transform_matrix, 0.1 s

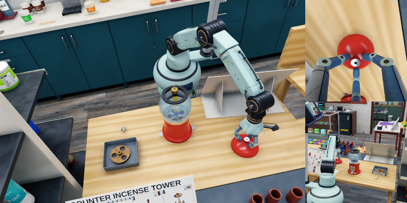R 566 170 62, -1 -1 -100, 53 -85 0, 40, tips 0 -28 147, 24 14 146, -24 14 147. Base. Camera 1082 -255 939, -71 3 -70, 16 98 -12
matrix: 0.845 0.534 -0.009 0.566 0.534 -0.845 -0.007 0.170 -0.011 0.001 -1.000 0.062; gripper: 0.040; thumb: 0.000 -0.028 0.147; index: 0.024 0.014 0.146; middle: -0.024 0.014 0.147
base: 0.000 0.000 0.000

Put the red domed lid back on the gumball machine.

gripper: 0.032; thumb: 0.000 -0.022 0.147; index: 0.020 0.012 0.147; middle: -0.019 0.011 0.147
